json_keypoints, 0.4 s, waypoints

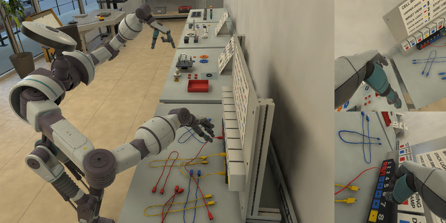R 856 -25 995, 62 -11 -77, 25 97 7, 9, tips 22 37 153, 23 79 155, 9 55 93. L 539 549 1310, 0 0 -100, -100 0 0, 85, tips 21 14 152, 22 -129 153, 8 -54 93. Base. Camera 837 -1181 1830, -15 85 -50, 99 14 -6
{"right": {"points": [780.8, -12.0, 1087.9, 852.0, -39.0, 994.1, 859.3, -11.0, 996.0], "thumb": [21.8, 37.5, 153.0], "index": [23.2, 78.9, 155.0], "middle": [8.9, 54.8, 92.6]}, "left": {"points": [538.0, 549.3, 1430.4, 486.0, 548.9, 1310.1, 591.2, 548.9, 1310.6], "thumb": [21.4, 13.9, 151.8], "index": [21.6, -129.3, 152.5], "middle": [8.2, -54.3, 92.8]}, "base": [0.0, 0.0, 0.000]}

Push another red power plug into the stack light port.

{"right": {"points": [774.5, -144.5, 1148.0, 835.5, -190.7, 1054.4, 850.3, -165.7, 1056.2], "thumb": [22.0, 37.5, 152.9], "index": [23.8, 78.8, 155.0], "middle": [8.9, 54.9, 92.3]}, "left": {"points": [538.3, 549.0, 1430.2, 486.1, 548.8, 1310.1, 591.2, 548.8, 1310.4], "thumb": [21.4, 13.5, 151.9], "index": [21.9, -129.5, 152.5], "middle": [8.1, -54.1, 93.2]}, "base": [-0.1, 0.0, 0.000]}
